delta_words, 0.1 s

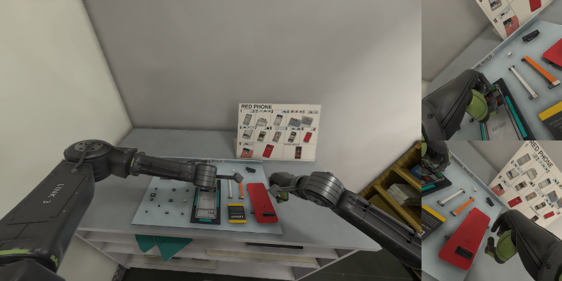R 241 490 300, -1 100 1, -7 -1 100, 5, tips 17 33 106, 18 61 108, 6 44 75, -10 40 66, -21 39 60. L 4 524 365, 0 100 0, -7 0 -100, 6, tips 18 -32 106, 18 -62 108, 6 -44 74, -10 -41 65, -22 -39 59. Base. Camera 561, 0 61 79, 100 0 0

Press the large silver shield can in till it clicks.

R right 0 open 1t500500500i500500500m500500500l500500500 L right 1 down 1 close 6t500495500i500505500m500500500r500500501l500500500 B500500500
